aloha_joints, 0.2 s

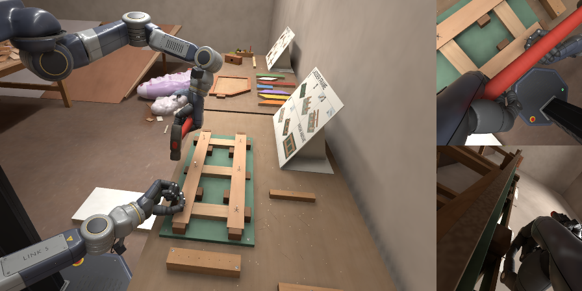R joints 64 23 -111 92 -59 7 -2, 481 65 57, 95 28 -16, -28 96 7, 0, tips 18 40 106, 19 51 108, 6 44 67, -10 42 59, -21 41 54. L joints 53 98 -101 79 126 -88 19, 407 223 182, -81 -21 -55, -59 31 74, 0, tips 35 -65 102, 21 -42 64, 6 -40 64, -10 -37 60, -22 -34 57. Torso joints 544. Base. Camera 606 -434 573, -7 83 -55, 99 10 3
[0.921, 1.703, -1.758, 1.384, 2.197, -1.537, 0.325, 0.00, 0.035, -0.065, 0.102, 0.021, -0.042, 0.064, 0.006, -0.040, 0.064, -0.010, -0.037, 0.060, -0.022, -0.034, 0.057, 1.108, 0.398, -1.942, 1.610, -1.029, 0.119, -0.035, 0.00, 0.018, 0.040, 0.106, 0.019, 0.051, 0.108, 0.006, 0.044, 0.067, -0.010, 0.042, 0.059, -0.021, 0.041, 0.054, 0.544, 0.000, 0.000, 0.000]

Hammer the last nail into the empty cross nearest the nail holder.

[0.931, 1.698, -1.752, 1.387, 2.201, -1.531, 0.315, 0.00, 0.034, -0.066, 0.101, 0.021, -0.043, 0.060, 0.006, -0.041, 0.062, -0.011, -0.044, 0.053, -0.022, -0.041, 0.047, 1.108, 0.397, -1.940, 1.608, -1.028, 0.122, -0.036, 0.00, 0.018, 0.042, 0.105, 0.019, 0.049, 0.106, 0.006, 0.044, 0.067, -0.010, 0.042, 0.060, -0.021, 0.041, 0.055, 0.544, 0.000, 0.000, 0.000]
